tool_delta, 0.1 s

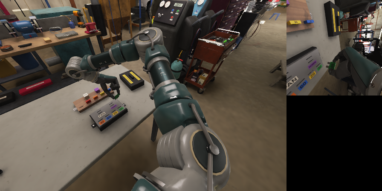R -153 424 409, 45 79 -41, 50 16 85, 13, tips 17 27 124, 15 67 125, 6 44 66, -10 42 59, -21 41 53. Base. Camera 549, 0 72 69, 100 0 0

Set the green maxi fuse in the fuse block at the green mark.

R498497506501488515487t500505499i501495499m500500500r500500500l500500500 B500500500
